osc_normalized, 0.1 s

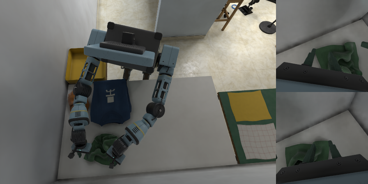R 801 -136 111, 58 8 -81, 12 -99 -1, 42. L 784 58 112, 55 -20 -81, -32 -95 1, 42. Base. Camera 628 184 1114, -34 -9 -94, -26 96 1

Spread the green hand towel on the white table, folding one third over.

[0.023, -0.014, -0.063, 0.000, 0.000, 0.000, 0.23, 0.023, -0.009, -0.066, 0.000, 0.000, 0.000, 0.24, 0.000, 0.000, 0.000]
